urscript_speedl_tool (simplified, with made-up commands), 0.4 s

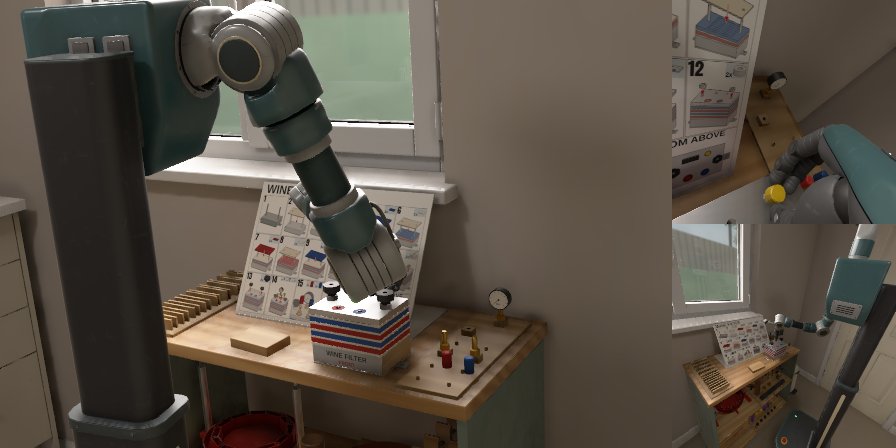R 39 567 1533, 0 100 0, 100 0 9, 14, tips 11 33 123, 25 61 124, 6 62 125, -9 42 56, -22 41 51. Base. Camera 701, -2 27 96, 100 7 0

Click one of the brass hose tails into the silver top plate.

speedl(in_tool([-0.017, 0.078, -0.046, -0.07, 0.02, -0.15]), a=5)
rq_move(196)
set_thumb([0.009, -0.014, 0.003])
set_index([-0.003, 0.011, 0.004])
set_middle([0.000, 0.005, 0.004])
set_ring([-0.002, -0.004, 0.014])
set_little([0.001, -0.005, 0.012])
set_base([0.000, 0.000, 0.000])
